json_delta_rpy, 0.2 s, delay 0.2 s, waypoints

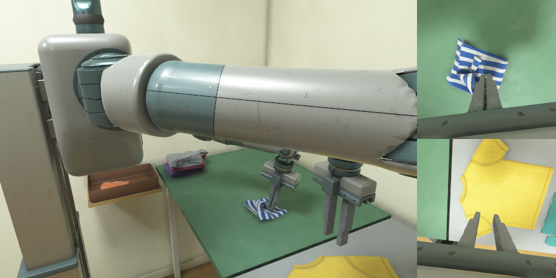R 516 -334 971, 0 0 -100, 0 -100 0, 31. L 603 34 814, -10 18 -98, 49 -85 -20, 3. Base. Camera 33 -731 1414, 36 87 -33, 92 -39 -3

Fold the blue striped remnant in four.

{"right": {"position": {"x": -0.1, "y": 0.3, "z": 0.1}}, "left": {"position": {"x": -0.1, "y": 0.0, "z": -13.4}, "grip": 0.05}, "base": {"forward": -0.1, "left": -0.1, "turn_left": -0.1}}
